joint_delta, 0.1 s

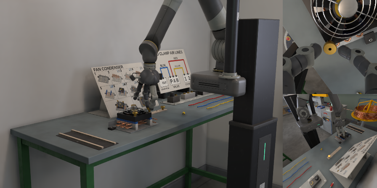R joints -78 23 -31 135 18 32 39, 305 281 109, 0 0 -100, 93 -38 0, 28, tips 0 -27 176, 30 125 157, 0 25 178, -30 123 158. Torso joints 849. Base. Camera -866 1416 466, 72 -67 -18, -68 -73 0

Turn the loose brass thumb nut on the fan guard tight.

R563487570500443488308501t500500500i500499500m500500500r500501499 B500500500
